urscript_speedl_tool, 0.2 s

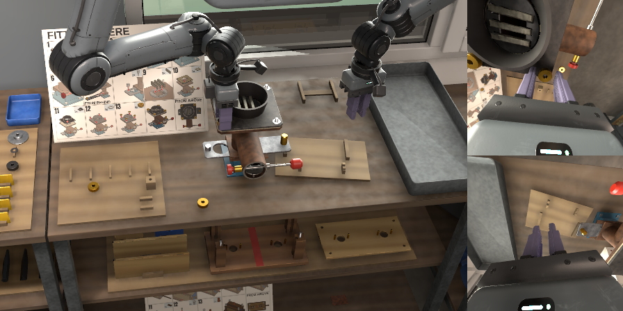R 345 1077 1290, 0 100 0, -91 0 -41, 18. L 17 1069 1239, 0 100 0, 19 0 -98, 37. Base. Camera 2075, 3 69 72, 100 -4 0

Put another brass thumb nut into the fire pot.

speedl(in_tool([0.000, 0.000, 0.000, 0.00, 0.00, 0.00]), a=5) # right
rq_move(207) # right
speedl(in_tool([0.000, 0.000, 0.000, 0.00, 0.00, 0.00]), a=5) # left
rq_move(141) # left
set_base([0.000, 0.000, 0.00])
